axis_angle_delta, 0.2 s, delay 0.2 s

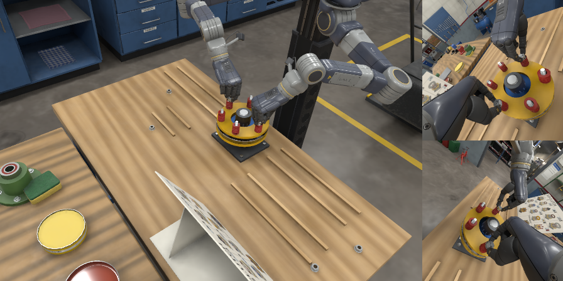R 467 137 157, 0 0 -100, 7 100 0, 2, tips 12 34 123, 16 59 125, 7 45 63, -10 43 57, -22 42 51. L 469 294 158, 1 0 -100, -86 51 -1, 3, tips 19 -34 124, 15 -59 127, 7 -45 63, -10 -42 56, -22 -41 51. Base. Camera 1129 872 896, -45 -56 -70, -80 59 4

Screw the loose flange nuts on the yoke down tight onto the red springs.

right position: -0.1 0.1 -0.1; rotation: 0.00 0.02 -1.00 10.8; gripper: 0.0; thumb: 1.1 3.7 -2.0; index: 0.6 -3.5 -2.0; middle: 0.0 0.0 0.0; ring: -0.1 0.0 -0.1; little: 0.0 0.0 0.0
left position: 0.2 0.0 -0.2; rotation: 0.01 0.01 -1.00 15.4; gripper: 0.0; thumb: 0.1 -3.7 -2.0; index: 1.0 4.5 -2.6; middle: 0.0 0.0 0.0; ring: 0.0 0.0 0.0; little: 0.1 0.1 0.1
base: 0.0 0.0 0.0
